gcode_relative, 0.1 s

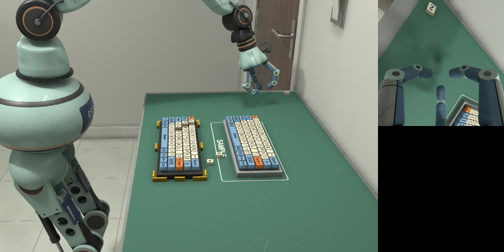R 667 62 57, 37 -15 -92, 10 -97 20, 36, tips 0 -26 133, 22 13 133, -23 13 133. Base. Camera 380 -1203 540, 3 90 -43, 100 -3 0

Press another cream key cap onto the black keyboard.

G91 G1 X18.6 Y17.4 Z-0.8 A-0.8 B-1.3 C6.8 S36.2
